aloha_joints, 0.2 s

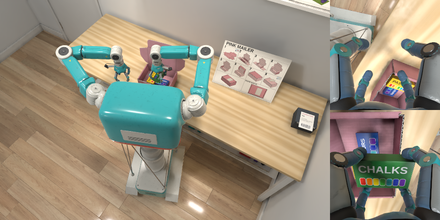R joints 101 30 -76 103 99 -86 -27, 375 -5 133, -1 0 -100, -52 86 1, 73, tips 0 -46 123, 43 0 123, 0 40 123, -38 0 123. L joints 90 74 -73 134 -79 85 136, 340 231 135, 0 0 -100, 56 83 0, 71, tips 0 42 123, 42 0 123, 0 -42 123, -42 0 123. Torso joints 324. Base. Camera -609 -283 1322, 52 13 -84, 17 -98 -5
[1.573, 1.283, -1.278, 2.341, -1.383, 1.476, 2.371, 0.56, 0.000, 0.042, 0.123, 0.042, 0.000, 0.123, 0.000, -0.042, 0.123, -0.042, 0.000, 0.123, 1.764, 0.519, -1.330, 1.803, 1.731, -1.501, -0.473, 0.58, 0.000, -0.046, 0.123, 0.043, 0.000, 0.123, 0.000, 0.040, 0.123, -0.038, 0.000, 0.123, 0.324, 0.000, 0.000, 0.000]

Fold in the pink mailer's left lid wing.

[1.575, 1.284, -1.277, 2.346, -1.383, 1.476, 2.376, 0.57, 0.000, 0.043, 0.123, 0.042, 0.000, 0.123, 0.000, -0.043, 0.123, -0.043, 0.000, 0.123, 1.734, 0.531, -1.344, 1.752, 1.706, -1.496, -0.544, 0.47, 0.001, -0.032, 0.121, 0.018, 0.000, 0.118, 0.007, 0.016, 0.117, -0.019, 0.000, 0.118, 0.324, 0.002, 0.000, 0.002]
